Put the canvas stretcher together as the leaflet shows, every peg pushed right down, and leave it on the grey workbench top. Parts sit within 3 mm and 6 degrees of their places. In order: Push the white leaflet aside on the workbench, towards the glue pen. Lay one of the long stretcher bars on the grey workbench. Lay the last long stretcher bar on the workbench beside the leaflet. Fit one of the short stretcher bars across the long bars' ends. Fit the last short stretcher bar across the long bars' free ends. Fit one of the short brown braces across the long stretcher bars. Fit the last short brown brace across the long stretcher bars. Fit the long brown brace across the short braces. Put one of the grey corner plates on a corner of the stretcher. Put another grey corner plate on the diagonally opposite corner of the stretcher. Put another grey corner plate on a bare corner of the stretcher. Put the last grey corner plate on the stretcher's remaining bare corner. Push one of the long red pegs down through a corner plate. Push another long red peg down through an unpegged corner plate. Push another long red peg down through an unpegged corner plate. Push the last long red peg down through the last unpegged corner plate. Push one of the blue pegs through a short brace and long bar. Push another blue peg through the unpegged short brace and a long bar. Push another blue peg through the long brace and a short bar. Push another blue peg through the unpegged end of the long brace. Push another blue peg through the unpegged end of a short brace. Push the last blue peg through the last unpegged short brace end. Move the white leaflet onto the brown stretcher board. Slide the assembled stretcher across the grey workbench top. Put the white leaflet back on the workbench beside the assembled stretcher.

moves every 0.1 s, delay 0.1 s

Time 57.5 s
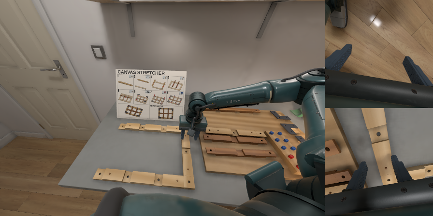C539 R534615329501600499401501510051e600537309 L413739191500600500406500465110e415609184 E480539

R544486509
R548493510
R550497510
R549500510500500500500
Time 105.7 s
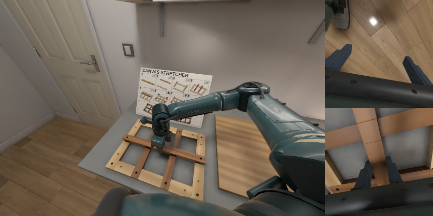C539 R499624319501600499531500595029e572553323 L413739191500600500406500465110e415609184 E480539

R500504499493500503500
R500503499494500502500
R500503499
R499502500
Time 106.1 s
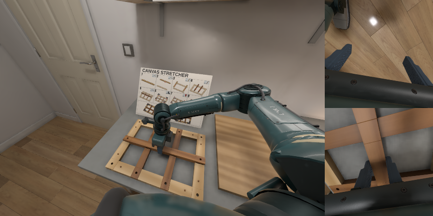C539 R499626319498600492531508595029e573554322 L413739191500600500406500465110e415609184 E480539

R500502501
R499503501501500500500
R499503501502500500500
R500504500502500500500
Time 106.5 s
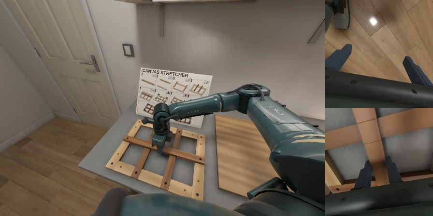C539 R499626319499600493531507595029e573554322 L413739191500600500406500465110e415609184 E480539

R501504500502500500500
R501505500502500499500
R500507500503500499500
R500508500503500499500
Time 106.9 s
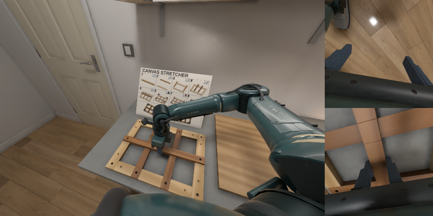C539 R499626319500600497531503595029e572554323 L413739191500600500406500465110e415609184 E480539

R500509500502500499500
hold
hold
hold
R501500500e500496501
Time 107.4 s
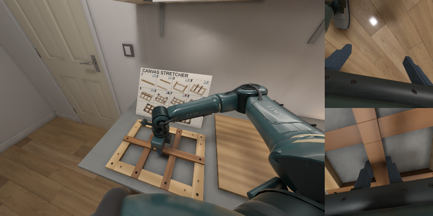C539 R499626319501600499531500595030e572554323 L413739191500600500406500465110e415609185 E480539

R501493500
R500489500498500501500
R500490500497500501500
R500495501
